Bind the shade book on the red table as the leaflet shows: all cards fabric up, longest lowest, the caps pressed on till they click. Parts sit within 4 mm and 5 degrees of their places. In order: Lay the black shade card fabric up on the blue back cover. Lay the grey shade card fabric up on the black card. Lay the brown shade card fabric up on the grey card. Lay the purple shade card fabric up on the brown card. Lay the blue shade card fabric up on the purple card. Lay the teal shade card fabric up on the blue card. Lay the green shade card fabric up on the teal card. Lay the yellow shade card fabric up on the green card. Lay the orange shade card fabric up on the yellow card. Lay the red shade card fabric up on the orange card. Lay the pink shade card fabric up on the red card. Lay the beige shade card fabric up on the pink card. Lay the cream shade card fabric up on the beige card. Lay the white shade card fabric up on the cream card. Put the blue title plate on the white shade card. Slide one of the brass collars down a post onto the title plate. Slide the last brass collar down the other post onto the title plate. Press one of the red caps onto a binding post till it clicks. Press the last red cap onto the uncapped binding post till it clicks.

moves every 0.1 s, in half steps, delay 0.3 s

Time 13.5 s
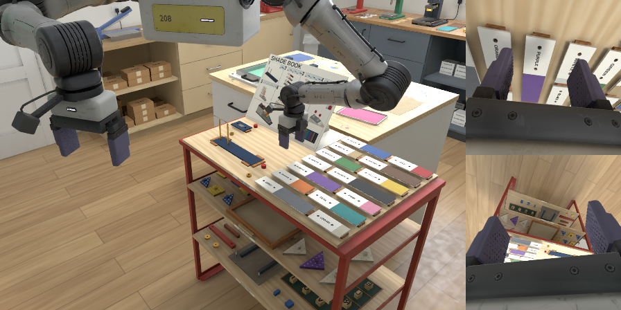C530 R438579395500600500406500535094e389532460 L552661544500600500579500561067e599581486

L585514441
L583514439
L581514439
L581514439
L581512439
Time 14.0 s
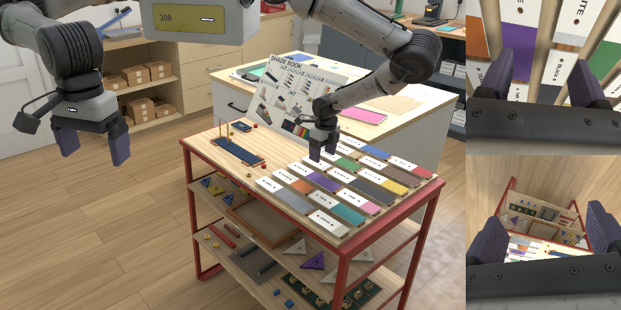C530 R438579394500600500406500535094e389532460 L575665527500600500579500561067e609562479

L577512444500500498500
L567514450
L546512465
L529508478
L514504491
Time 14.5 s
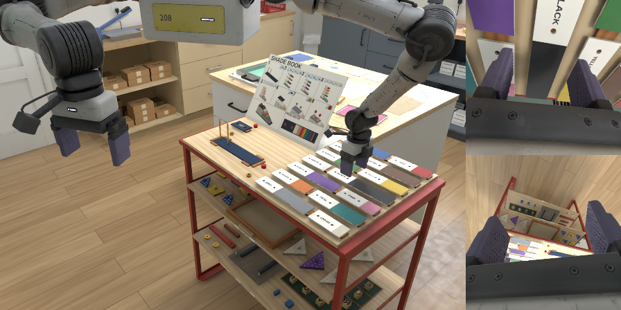C530 R438579394500600500406500535094e389532460 L597669511500600500579500561067e612550477

hold
hold
L498510500
L498524502e490526493
L496538502
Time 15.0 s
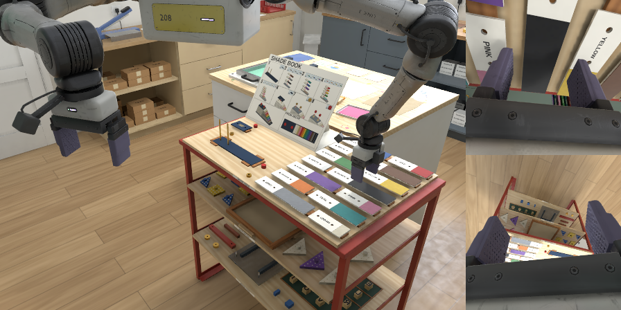C530 R438579394500600500406500535094e389532460 L600670508500600500579500561067e613549477

L496544500
L500538502
L500526502
L500512500500500500500
L500504500
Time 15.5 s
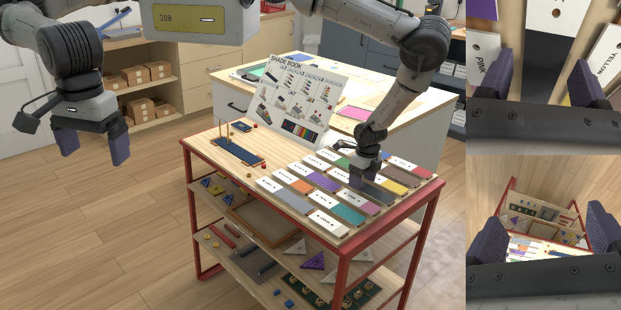C530 R438579394500600500406500535094e389532460 L600678509500600500579500561067e610557476

hold
L500500500500500500460
L500500500500500500460
L500500500500500500460
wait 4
L500500500500500500460
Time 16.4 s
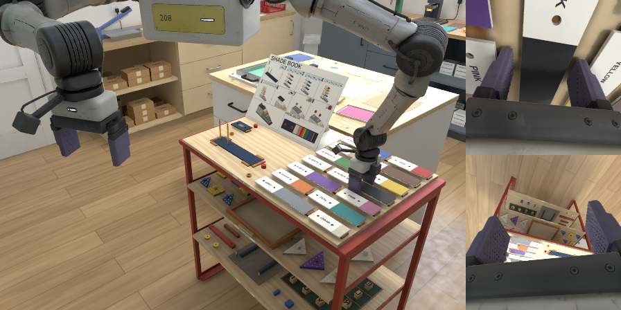C530 R438579394500600500406500535094e389532460 L600681509500600500579500561067e609560477

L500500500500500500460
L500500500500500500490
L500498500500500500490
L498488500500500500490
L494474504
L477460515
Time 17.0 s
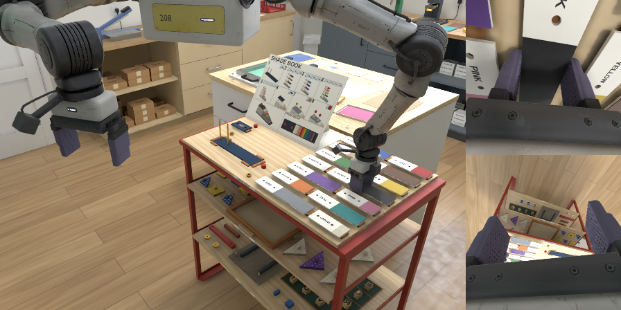C530 R438579394500600500406500535094e389532460 L600681509500600500579500561049e609560477

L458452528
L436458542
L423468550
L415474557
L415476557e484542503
